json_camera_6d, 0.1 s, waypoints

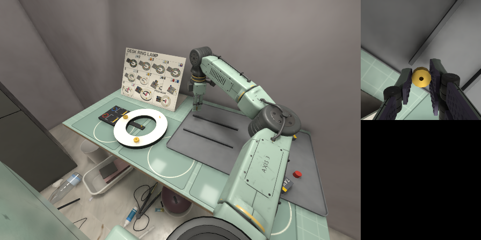R 81 -72 714, 0 74 68, 17 67 -73, 22. Base. Head 28 43. Camera 521, 0 -73 -68
{"arm": {"position": [0.081, -0.072, 0.714], "rotation": [0.986, -0.112, 0.127, 0.170, 0.666, -0.726], "gripper": 0.022}, "base": [0.000, 0.000, 0.000], "head": [0.495, 0.750]}

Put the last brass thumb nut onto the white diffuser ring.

{"arm": {"position": [0.039, -0.067, 0.709], "rotation": [0.855, -0.344, 0.389, 0.519, 0.579, -0.628], "gripper": 0.012}, "base": [0.000, 0.000, 0.000], "head": [0.495, 0.750]}
